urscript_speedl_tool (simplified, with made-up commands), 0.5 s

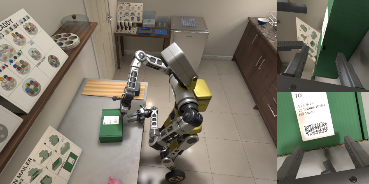R -134 1022 792, -35 94 -2, -6 0 100, 76. L -72 1078 790, -94 0 -33, 1 100 -1, 50. Base. Camera 1156, 0 71 71, 100 0 0

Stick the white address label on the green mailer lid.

right: speedl(in_tool([0.019, 0.111, -0.129, 0.00, -0.01, 0.00]), a=5)
right: rq_move(69)
left: speedl(in_tool([-0.108, -0.095, -0.004, 0.00, 0.00, 0.00]), a=5)
left: rq_move(69)
set_base([0.000, 0.000, 0.000])
